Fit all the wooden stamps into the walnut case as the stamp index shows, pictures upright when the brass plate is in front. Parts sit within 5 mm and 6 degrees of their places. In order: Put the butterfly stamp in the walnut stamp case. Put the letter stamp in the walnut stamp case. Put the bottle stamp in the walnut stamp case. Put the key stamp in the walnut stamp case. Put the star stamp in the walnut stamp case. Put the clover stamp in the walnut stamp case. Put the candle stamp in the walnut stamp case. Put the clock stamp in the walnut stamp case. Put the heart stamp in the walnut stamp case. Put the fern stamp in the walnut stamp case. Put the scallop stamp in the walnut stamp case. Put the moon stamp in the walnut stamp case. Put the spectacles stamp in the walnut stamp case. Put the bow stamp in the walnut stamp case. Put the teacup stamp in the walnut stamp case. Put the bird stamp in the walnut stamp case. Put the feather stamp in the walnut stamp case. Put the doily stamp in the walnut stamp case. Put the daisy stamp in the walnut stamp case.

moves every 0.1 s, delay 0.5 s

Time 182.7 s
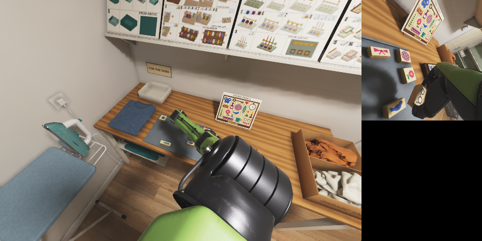C549 R519682373513592463597496524031t514515625i515579626m506543571r490540563e522616322 E448549

B500500455
B500500444
R501500500 B500500436
B500500430
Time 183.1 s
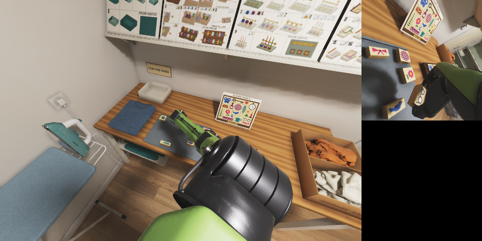C549 R519682373513592463597496525031t514515625i515579626m506543571r490540563e523616321 E448549

B500500426
B500500424
B500500425
B500500428
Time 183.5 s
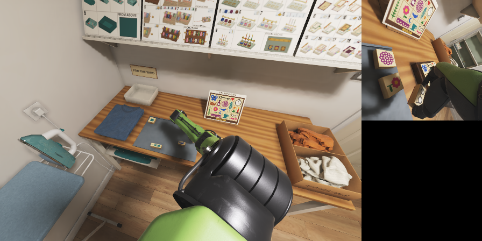C549 R519682373513592463597496525031t514515625i515579626m506543571r490540563e525616321 E448549

B500500433
B500500441
B500500450
B500500462
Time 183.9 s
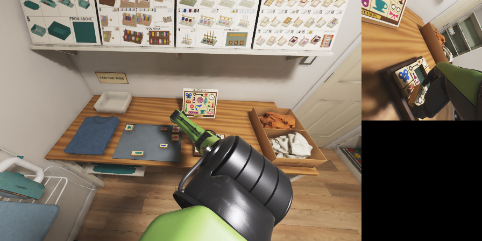C549 R519682373513592463597496525031t514515625i515579626m506543571r490540563e522616322 E448549

R499499499 B500500474
B500500488
R498499499
hold
